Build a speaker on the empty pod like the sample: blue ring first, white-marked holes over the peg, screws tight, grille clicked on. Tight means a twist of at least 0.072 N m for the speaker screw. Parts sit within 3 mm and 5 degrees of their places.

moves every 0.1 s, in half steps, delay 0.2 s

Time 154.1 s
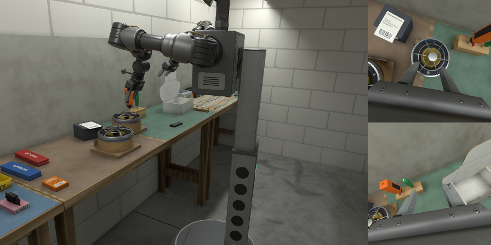C517 R465562713444571544562500578064e536484726 L427586623465590527548493587054e431500552

L535456465504502492500
L524472477502500493500
L511488490
hold
L500500500
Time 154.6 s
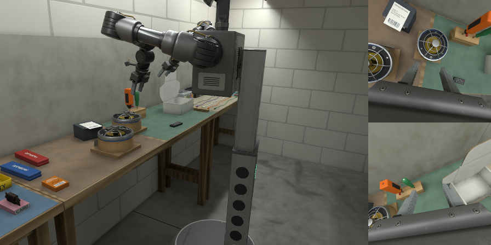C517 R465562713444570544562500578064e536484725 L437573611473591532549485586054e429491539

hold
hold
hold
hold
hold
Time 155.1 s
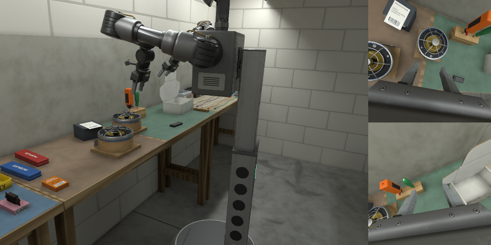C517 R465562713444571544562500578064e536484725 L438573611474591531549485586054e429491539

hold
hold
hold
hold
hold
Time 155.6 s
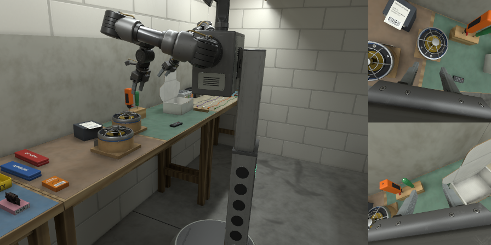C517 R465562713444571544562500578064e536484725 L438573611474591531549485586054e429491539

hold
hold
hold
hold
hold
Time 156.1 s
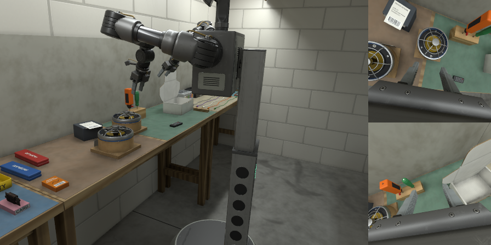C517 R465562713444571544562500578064e536484725 L438573611474591531549485586054e429491539

done
